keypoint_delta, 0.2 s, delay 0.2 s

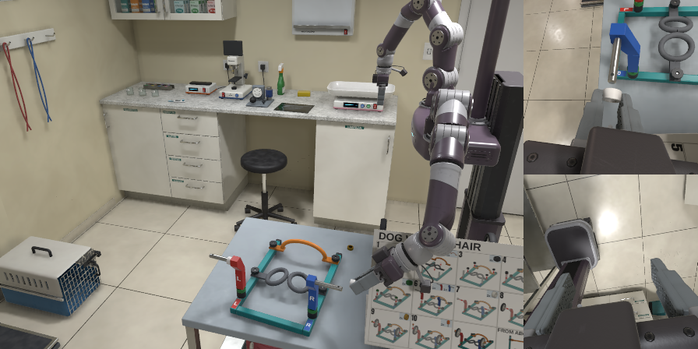R 539 563 1901, 0 100 0, 28 0 96, 94. L 222 715 816, -72 68 11, 38 26 89, 21. Base. Camera 898, -1 44 90, 100 2 0

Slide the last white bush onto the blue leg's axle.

R500500500 L489520499492494481508504517
